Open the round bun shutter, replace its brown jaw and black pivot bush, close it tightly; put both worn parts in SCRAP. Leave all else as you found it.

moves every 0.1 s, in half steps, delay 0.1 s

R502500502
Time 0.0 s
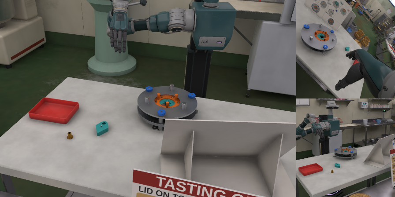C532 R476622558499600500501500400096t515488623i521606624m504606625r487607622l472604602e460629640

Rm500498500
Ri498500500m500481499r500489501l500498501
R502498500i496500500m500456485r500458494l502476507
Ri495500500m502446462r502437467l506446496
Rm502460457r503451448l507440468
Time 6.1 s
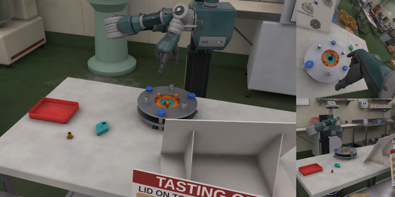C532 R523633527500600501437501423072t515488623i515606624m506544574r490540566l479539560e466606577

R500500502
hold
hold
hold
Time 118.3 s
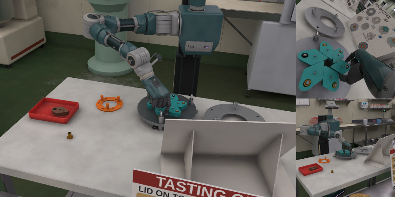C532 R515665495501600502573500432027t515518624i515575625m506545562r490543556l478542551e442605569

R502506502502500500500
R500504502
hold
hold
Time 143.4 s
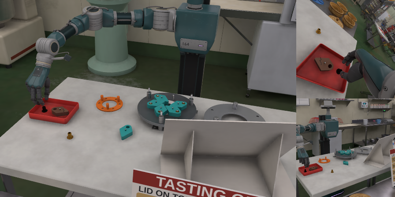C532 R395663506500600500470500405026t515526624i524568625m506568625r490540562l478540556e436605603

R570490423500514500500r500500502
R570500423500514500500r500500502
R570508423500514500500r500500502l501500502
R569512426500514500500
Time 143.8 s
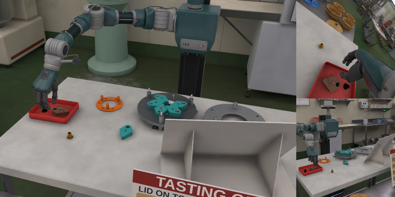C532 R408660491500600500461500408027t515526624i523568625m506568625r490540564l478540558e440601592

R567516428498514500500e534496427
R562520433498512500500e539496429
R553518444498510502500e536502435
R543518456500508502500e531512446
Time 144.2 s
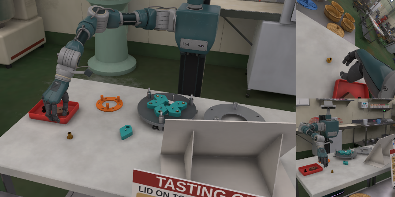C532 R421664475501600500452500412027t515526624i523568625m506568625r490540566l479540559e447600577

R533518466500506500500
R528516473
R518512487
hold
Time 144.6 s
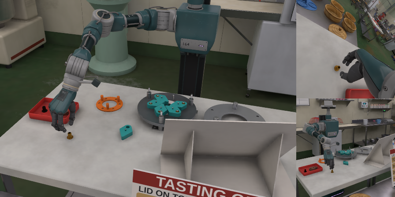C532 R428668467500600501448501414027t515526624i523568625m506568625r490540566l479540559e452602569

hold
hold
hold
hold
R506506501
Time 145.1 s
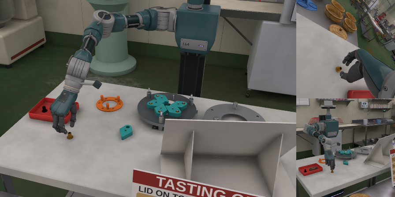C532 R428668467500600500448500414027t515526624i523568625m506568625r490540566l479540559e452602568

R510514500
R510522500
R506524501
R503522504
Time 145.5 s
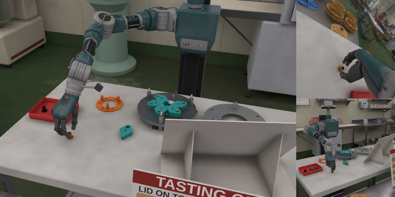C532 R429672466500600500448500414027t515526624i523568625m506568625r490540566l479540559e453603567

R503516504
hold
R502500502
hold
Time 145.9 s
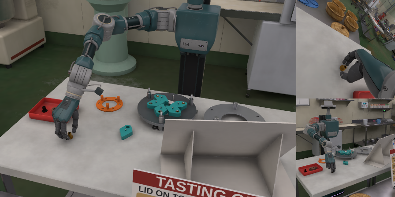C532 R429675466500600500448500414027t515526624i523568625m506568625r490540566l479540559e453605567

hold
Rt500502500i500498500m500498500
Rt500505500i500496500m500496500
Rm500496500
Rt500504500i500496500m500496500
Rt500504500i500496500m500496500
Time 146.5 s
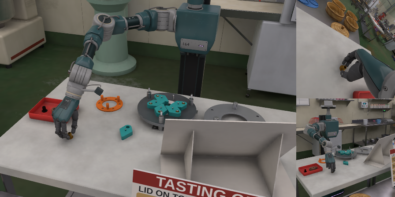C532 R429675466500600500448500414019t515530624i523565625m506564625r490540566l479540559e453605567

Ri500496500m500496500
Rt500504500i500496500m500496500
Rt500504500i500496500m500496500
Rt500504500i500496500m500496500
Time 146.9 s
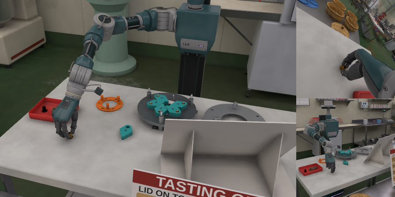C532 R429675466500600500448500414011t515534624i523560625m506559625r490540566l479540559e453605567

Rt500499500i500495500m501500500
Rt500503499i500499499m500499499
Rt501508498i499499499m500497499r500500499l500500499
Rt501510497i499499499m500496498r500500497l500500497
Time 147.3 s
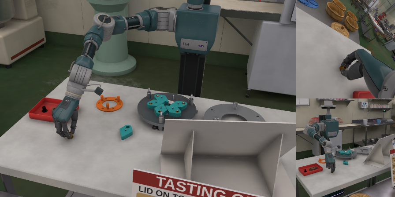C532 R429675466500600500448500414008t515534625i524557625m506558625r490540566l479540559e453605567

R502490502t501507498m500497499
R505482503t500507498i500496499m500496498r500500497l501500498
R507470505r500500497l501501498
R512462508l501501498
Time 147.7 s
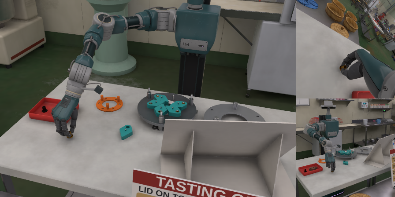C532 R429673466500600500448500414006t516537624i524558625m506557625r490540563l479540556e453604567

R529452515500498500500r500500497l500500498e492468515
R549446526500494500500t500507498l500500498
R570446541500494502500r500501497l500500498
R586450550500494500500t500508497i499496498m500496498l500501498
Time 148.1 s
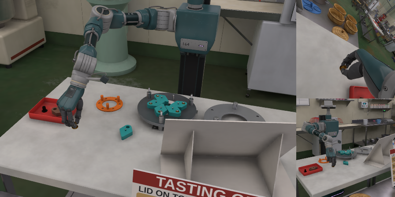C532 R434665469500600500450500413005t516537624i524558625m506557625r490540559l479540554e450598572

R596456555500494500500t500509497i499495498m500495498r500501498
R598462554502492500500r500501498l500501499e490466536
R601468556502492500500l500501499e494470527
R601472556502492500500r499501499e496474525
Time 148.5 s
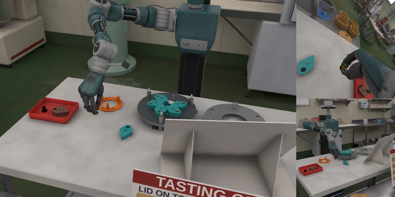C532 R455655481499600499455499411005t516537624i524557625m507557625r490542556l478542551e447590581

R601476556502494498500e497480519
R601480556502494498500e500482512
R603482558502492500500e503480508
R605484557502492500500e508482499
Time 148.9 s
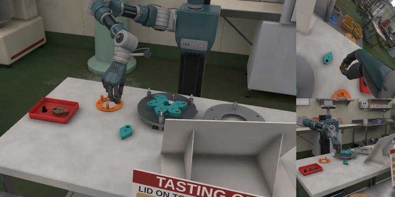C532 R473650491500600499458499409005t516537624i524557625m507557625r490542556l478542551e446585586

R605486557502492500500e511480494
R605490557502494500500e514478487
R603492558502494500500e519478481
R603496558502492500500e524478474
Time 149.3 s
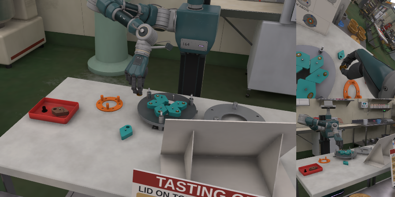C532 R497647504499600500463499407005t516537624i524557625m507557625r490542556l478542551e449580585

R603502556502492500500e530478464
R603506556502494500500e537478457
R596514553502494498500e541482455
R588522550500494498500
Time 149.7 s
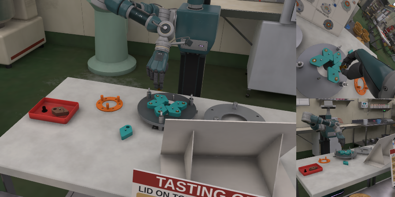C532 R515648514499600500468500405005t516537624i524557625m507557625r490542556l478542551e455575577

R569528539500494500500
R549532528
R529534515502498500500
R514532508
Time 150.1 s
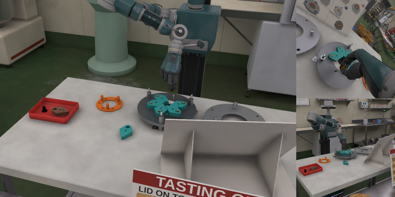C532 R530654522499600500471500404005t516537624i524557625m507557625r490542556l478542551e464574567

R505520505
R503508504500498500500
hold
hold
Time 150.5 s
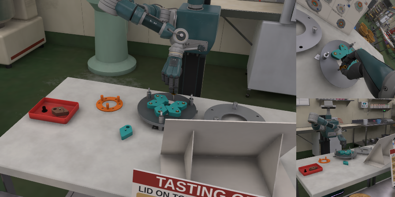C532 R531658522500600500472500404005t516537624i524557625m507557625r490542556l478542551e465576564

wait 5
R500504502496500501500
R499510504494500499500
R501512504494500499500
R502510502
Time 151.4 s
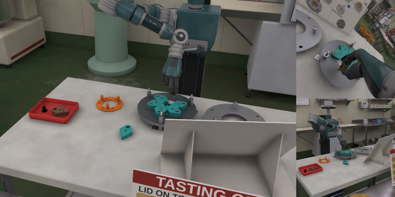C532 R531659523500600498472498404005t516537624i524557625m507557625r490542556l478542551e464577564

R502508502
R502508502
hold
hold
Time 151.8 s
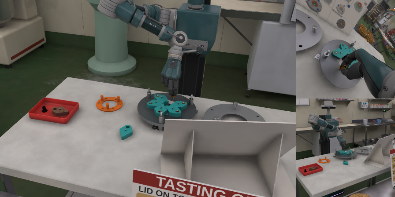C532 R531661523500600497472497404005t516537624i524557625m507557625r490542556l478542551e464579563

hold
R502508500498500502500e505498495
R502516500t499509497r500501500
R502518500498500502500
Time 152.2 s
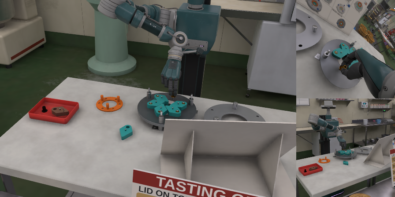C532 R531661523500600497472497404005t516537624i524557625m507557625r490542556l478542551e465579563

R502518502
R502516502
R502514502
R502508500
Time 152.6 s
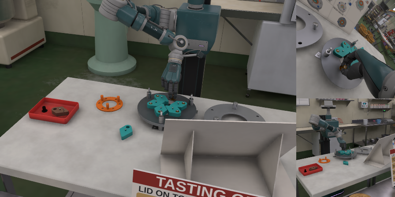C532 R531665523499600496472496404005t516537624i524557625m507556625r490543556l478542551e466581561

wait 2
R502500502t499505498i499498499m500498499
Rt500501500i500501500m500500501
Rt500499500m500501500
R502498502t500499500i500502500m500502500
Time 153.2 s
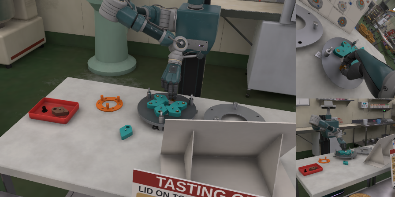C532 R531666522499600496472496404006t516536624i524558625m507557625r490543556l478542551e466582560

R502488502t500498500i500502500m500502499
R502478502t500497500i500503500m500503500
R502468502t500493500i500507500m500508500r500499504l501498502
R502464502t500493500l500499503
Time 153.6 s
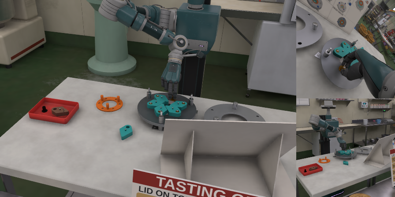C532 R531664522499600496472496404011t516533624i524560625m507559625r490543556l478542551e465581561

R502450500m500506500r500497504l501498506e498466525
R502442500t499498500r500499505l500499504
R502458502i500501500r500499505
R502484502r500501503l500500502
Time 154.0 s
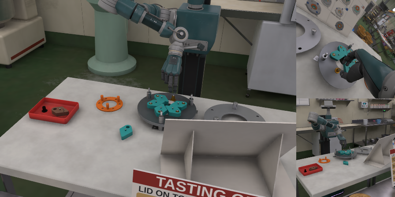C532 R531656522499600496472496404024t516527624i524566625m507567625r490540561l479540556e465574566

Rr500500502
hold
Ri500501501r500500501l500500501
Rt500496501i499506502m499496498r500500501
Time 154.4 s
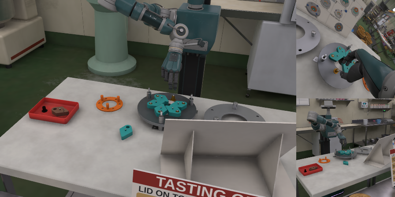C532 R531653522499600496472496404025t515526624i524567625m507567625r490540565l478540558e464573567

Rt500484502i497518503m498484487
Rt500471501i496529500m499477469
Rt500468498i495530497m501482457l501500501
Rt501477497i494520496m501494467
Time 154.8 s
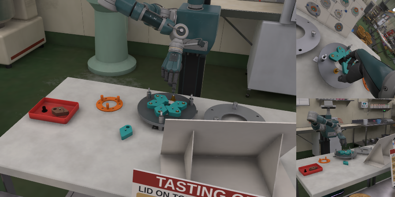C532 R531653522499600496472496404049t515504627i521592627m505546600r490540566l478540559e464573567

Rt500489497
Rm500501494
hold
Rt500499500
R500496498500498502500t500509501i499496501
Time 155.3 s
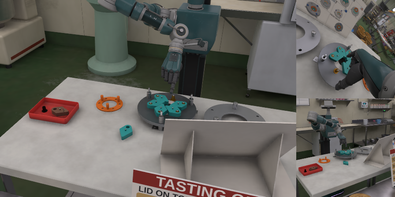C532 R531653522499600496472496404071t515488623i516605624m506544574r490540566l479540560e464573567

R487484486500490502500t500515501i499491501
R473474472500480500500t500515501i500488501
R461476462500474498500t500512500i500492499
R453484451502470500500t500506500
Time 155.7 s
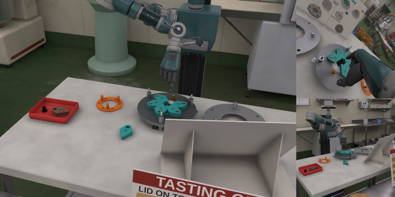C532 R529651520498600496477496403055t515500624i515596627m506544574r490540566l479540560e460573571

R443488439502464500500t500506500i500494499e454524550
R433492430500460500500e459526547
R427496427500458500500t500502500i500498500
R426502425500456500500t501511499i501490500m500500499r500500498l500500499
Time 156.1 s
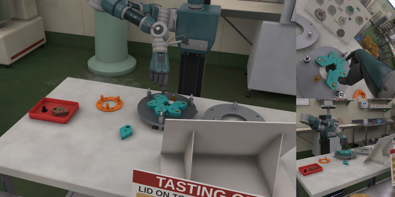C532 R516647507500600498504498400040t515510624i515586625m506544574r490540566l479540560e451578581

R428508423500456500500t500501500i500498500m500499500r500500499l500499500
R428514423498456500500t500498500r500500501
R429524427498454500500m500500501r500500501
R431532430500456502500
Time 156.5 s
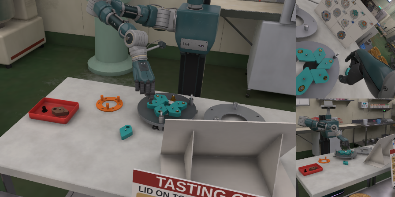C532 R500649492501600499534499406035t515513624i515582625m506543574r490540566l479539560e447586582

R439544437500458502500
R453552447498460502500
R465554463498466500500e517554459
R478550477498474500500
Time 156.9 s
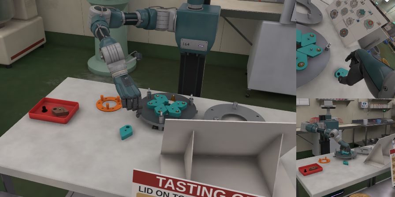C532 R487658478501600500561500420038t515511624i515583625m506544575r490540566l479539560e449600574

R490546488498482502500
R495540497500488502500
R500522500
hold
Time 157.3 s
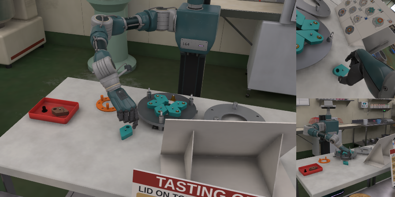C532 R483668475501600500572500430038t515510624i515583625m506544575r490540566l479539560e451607569

hold
R502498502
R502500502
R504510501500504500500
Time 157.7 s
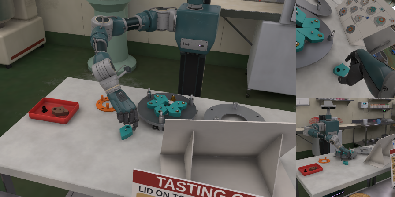C532 R483669475500600500572500431038t515510624i515583625m506544575r490540566l479539560e451608569

R505518503
R505524503500504502500
R503524504
R505520503
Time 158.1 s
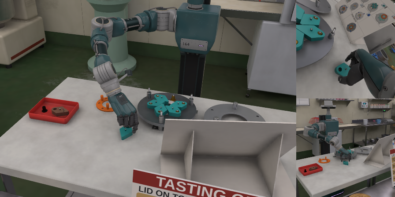C532 R483672475500600500570500429038t515510624i515583625m506544575r490540566l479539560e451609569

R502514502
hold
hold
hold
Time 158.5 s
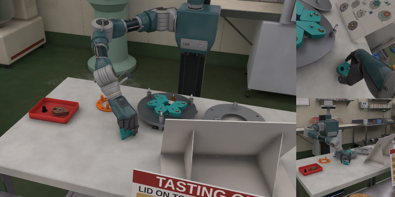C532 R483675475500600500570500429038t515510624i515583625m506544575r490540566l479539560e452611568

hold
R502500502t500502500i500499500
Rt500506500i500495500
hold
Rt500505500i500495500
Rt500503500i500495500
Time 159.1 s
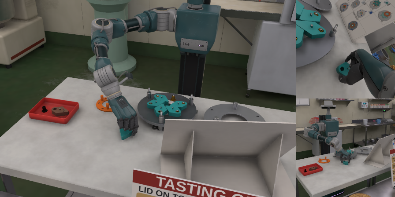C532 R483675475500600500570500429031t515515624i515579625m506544575r490540566l479539560e452611568

Rt500503500i500495500
Rt500503500
Rt501511498i501489498m500500497r500500497l500501498
R502498502t502519496i502482496l501500497
R502492502t501520496i502481496m500500497r500500497l501501497
R502486502t501521496i502480496m500500497r500500497l501501497
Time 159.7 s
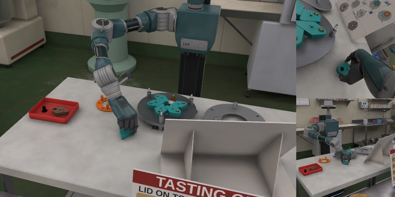C532 R483675475500600500570500429027t515517624i515576625m506544573r490540565l478539559e452611568

R502476502m500500497r500500497
R502468502m500500497r500500497l500500498e500484502
R502472502m500500497r500500497l500500498e502484498
hold
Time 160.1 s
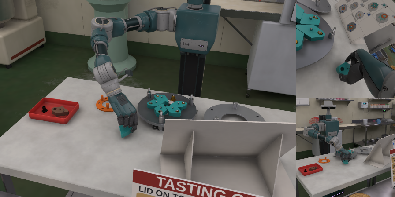C532 R483671475500600500570500429026t515518624i515575625m506544569r490540561l479540555e451608569

Rm500500497r500501497l500501498
hold
R504498501m500500497l500501498
R510484509
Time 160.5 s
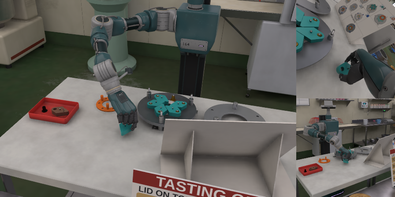C532 R483670475500600500570500429026t515518624i515575625m506544565r490541557l478541552e451607569

R519466517498498500500m500501498r500501499l500501499
R529454528
R541454538500496500500
R553456550r499502499
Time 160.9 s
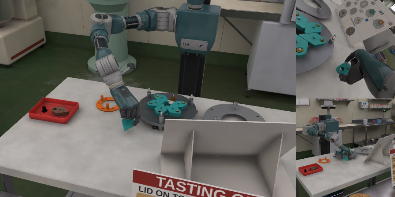C532 R486665478500600499571500429027t515518624i515575625m506545563r490542556l478542551e450604571

R565456560500496500500e487466529
R573458569500496500500e487460533
R577460572500496500500
R579468574500496500500
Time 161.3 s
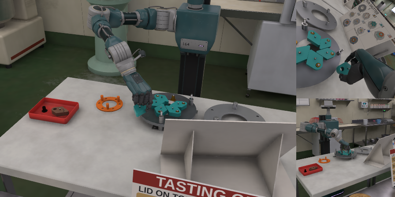C532 R499656489500600499573500431027t515518624i515575625m506545562r490543555l478542551e447597578

R579472574500494500500
R580480576e500472514
R582486575500496500500e504470510
R577498572500496500500e507476503
